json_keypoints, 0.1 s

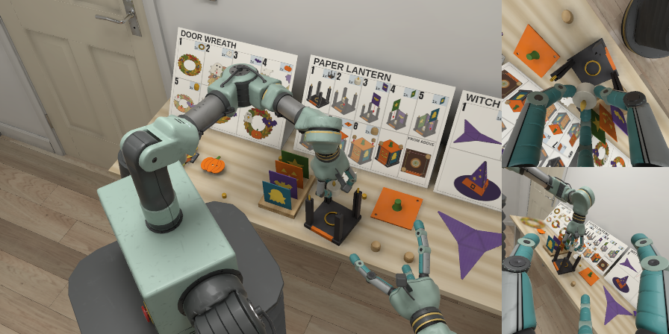R 419 -184 312, 27 96 -7, 96 -27 -8, 142, tips 0 -82 147, 71 41 147, -71 41 147. L 484 132 157, 17 5 -98, -90 -39 -17, 32, tips 0 23 146, 21 -12 146, -21 -12 146. Base. Camera -61 -661 1312, 25 62 -74, 89 -46 -8
{"right": {"points": [387.3, -299.8, 320.0, 341.3, -162.5, 318.0, 496.9, -206.2, 305.3], "thumb": [0.0, -81.8, 146.7], "index": [70.7, 40.8, 146.7], "middle": [-70.7, 40.8, 146.7]}, "left": {"points": [463.7, 126.2, 275.6, 460.1, 121.5, 153.0, 507.3, 142.2, 162.0], "thumb": [0.0, 23.5, 146.3], "index": [21.4, -12.1, 146.2], "middle": [-21.4, -11.7, 146.2]}, "base": [0.0, 0.0, 0.000]}

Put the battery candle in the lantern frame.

{"right": {"points": [387.4, -299.5, 319.9, 341.4, -162.2, 317.8, 497.0, -206.0, 305.2]}, "left": {"points": [465.3, 128.8, 227.3, 466.5, 124.8, 105.9, 500.0, 139.3, 111.4], "thumb": [0.0, 14.1, 143.3], "index": [11.1, -6.2, 142.0], "middle": [-10.3, -4.9, 141.2]}, "base": [0.1, 0.0, 0.000]}
